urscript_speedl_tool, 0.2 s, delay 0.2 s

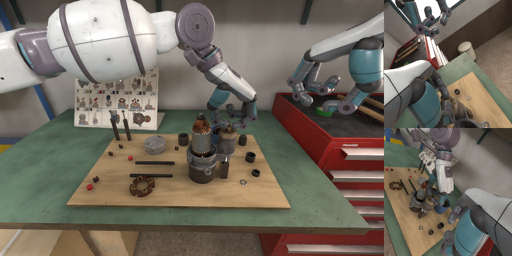R 248 140 309, 0 100 0, -52 0 86, 7, tips 24 39 134, 26 78 136, 9 54 93. L 101 237 394, -7 100 1, -100 -7 -1, 0, tips 24 -44 133, 27 -72 135, 9 -54 91. Base. Camera 437, 0 52 86, 100 0 0

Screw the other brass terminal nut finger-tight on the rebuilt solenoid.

speedl(in_tool([0.000, 0.000, 0.000, 0.00, 0.00, 0.00]), a=5) # right
rq_move(241) # right
set_thumb([0.000, 0.000, 0.000]) # right
set_index([0.000, 0.000, 0.000]) # right
set_middle([0.000, 0.000, 0.000]) # right
speedl(in_tool([0.004, -0.005, 0.001, 0.00, -0.01, 1.23]), a=5) # left
rq_move(255) # left
set_thumb([0.000, 0.000, 0.000]) # left
set_index([0.000, 0.000, 0.000]) # left
set_middle([0.000, 0.001, -0.014]) # left
set_base([0.000, 0.000, 0.00])
